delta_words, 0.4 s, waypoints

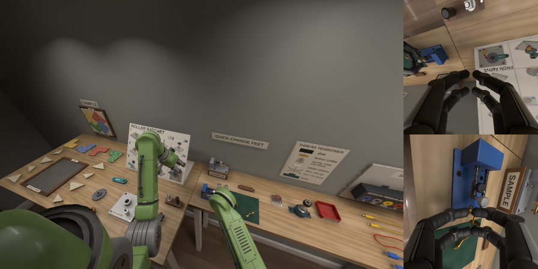R 107 680 386, 14 82 55, 12 -57 82, 4, tips 18 -10 131, 18 10 131, -18 6 130, -18 -7 130. L -119 549 469, 33 90 29, -81 11 58, 4, tips 18 10 147, 18 -10 146, -18 -10 146, -18 10 146. Base. Camera 712, 0 59 81, 100 0 0

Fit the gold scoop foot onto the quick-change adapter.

R away 2 ccw 3 close 4t500503499i500495498m500498499r500502499 L away 1 close 1t500499500i500500500m500501500r500500500 B500500500
